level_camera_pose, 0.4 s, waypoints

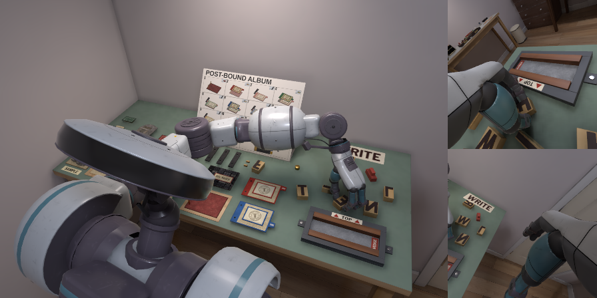R 548 516 467, 0 100 0, 50 0 87, 119, tips 21 -14 152, 30 130 154, 6 130 155. L 338 790 671, 0 100 0, -49 0 87, 29, tips 22 -34 153, 30 -83 154, 6 -83 154. Camera 817, -4 64 77, 100 6 0
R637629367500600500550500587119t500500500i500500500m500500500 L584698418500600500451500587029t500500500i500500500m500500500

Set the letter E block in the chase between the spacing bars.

L584691417499600500449500586012t502483495i499511497m501507498
